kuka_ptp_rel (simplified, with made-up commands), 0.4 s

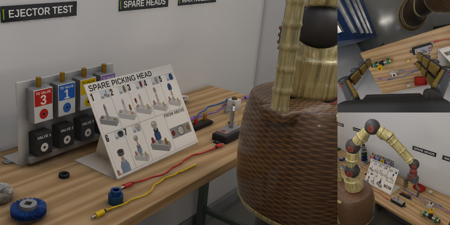R joints 46 8 26 102 0 43 -46, 373 -367 332, 1 0 -100, 0 100 0, 132. Torso joints 414. Base. Camera -798 1128 692, 75 -58 -33, -59 -80 6

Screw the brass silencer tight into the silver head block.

PTP_REL {A1 0.47, A2 -0.68, A3 0.09, A4 0.64, A5 0.24, A6 -0.23, A7 -0.64}
SET_base({forward 1.5, left 0.0, turn_left 0.00})
